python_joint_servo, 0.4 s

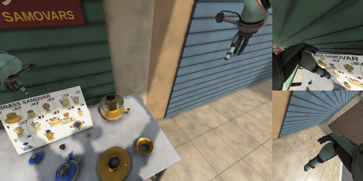R joints 123 84 -97 86 -142 120 -141, 518 -447 532, 1 0 -100, 50 -87 0, 81, tips 13 -10 103, 18 89 104, 3 90 105. L joints 68 60 -36 57 73 -112 106, 612 516 341, 1 0 -100, -37 -93 -1, 80, tips 13 7 104, 20 -85 105, 5 -86 105. Torso joints 274. Base. Camera 130 -19 693, 77 -8 -63, -10 -99 0
right.servo_j([2.154, 1.460, -1.696, 1.503, -2.486, 2.100, -2.461])
right.gripper.move(0.081)
right.move_thumb(0.013, -0.010, 0.103)
right.move_index(0.018, 0.089, 0.104)
right.move_middle(0.003, 0.090, 0.105)
left.servo_j([1.185, 1.050, -0.636, 0.996, 1.272, -1.955, 1.847])
left.gripper.move(0.080)
left.move_thumb(0.013, 0.007, 0.104)
left.move_index(0.020, -0.085, 0.105)
left.move_middle(0.005, -0.086, 0.105)
torso.move(0.274)
base.move(0.000, 0.000, 0.000)

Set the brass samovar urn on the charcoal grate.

right.servo_j([2.131, 1.471, -1.690, 1.480, -2.472, 2.068, -2.469])
left.servo_j([1.196, 1.038, -0.641, 1.011, 1.277, -1.988, 1.878])
left.move_thumb(0.013, 0.007, 0.105)
left.move_middle(0.005, -0.085, 0.106)
base.move(0.007, -0.027, -0.081)
